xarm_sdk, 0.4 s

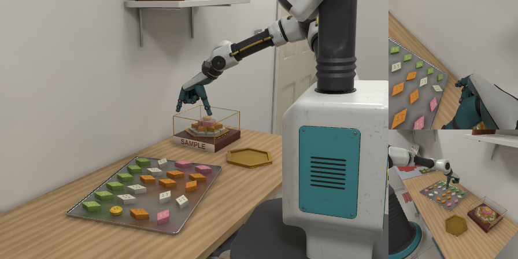R 518 -490 225, 0 0 -100, 100 1 0, 72, tips 15 -12 123, 15 106 124, 6 44 74, -10 40 66, -21 39 60. Base. Camera -70 738 610, 41 -86 -32, -90 -43 -2
arm.set_servo_cartesian([518.1, -490.1, 225.3, -179.8, -0.1, 90.3])
arm.set_gripper_position(637)
arm.move_thumb(15.1, -12.3, 123.0)
arm.move_index(15.4, 105.5, 123.8)
arm.move_middle(6.1, 43.8, 74.1)
arm.move_ring(-9.7, 39.9, 66.3)
arm.move_little(-21.5, 39.1, 59.9)
base.move(0.0, 0.0, 0.0)

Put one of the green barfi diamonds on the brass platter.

arm.set_servo_cartesian([497.1, -474.3, 206.7, -179.6, -2.0, 96.3])
arm.set_gripper_position(635)
arm.move_thumb(14.9, -12.0, 123.1)
arm.move_index(15.6, 105.6, 124.2)
arm.move_middle(6.1, 43.8, 74.0)
arm.move_ring(-9.8, 39.9, 66.1)
arm.move_little(-21.3, 39.1, 59.9)
base.move(0.1, 0.1, 0.0)
